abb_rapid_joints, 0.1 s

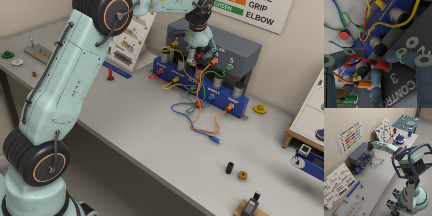R joints 6 17 75 8 55 -17, 614 -36 186, 36 5 -93, 92 14 36, 36, tips 0 -34 144, 21 9 140, -21 7 141. Torso joints 118. Base. Camera -253 -500 729, 63 44 -64, 62 -78 8
MoveAbsJ [5.8,17.2,75.4,7.6,54.8,-17.3], vmax, fine, tool0;
g_MoveTo 36.4;
Set_thumb [0.0,-33.6,143.7];
Set_index [21.2,9.4,140.0];
Set_middle [-20.5,7.4,141.1];
Set_torso [117.7];
Set_base [0.0,0.0,0.0];

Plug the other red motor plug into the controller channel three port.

MoveAbsJ [5.8,17.3,75.3,7.6,54.8,-17.3], vmax, fine, tool0;
g_MoveTo 32.6;
Set_thumb [0.0,-35.2,145.1];
Set_index [18.2,8.6,142.8];
Set_middle [-14.7,8.7,143.5];
Set_base [-0.1,0.0,0.0];
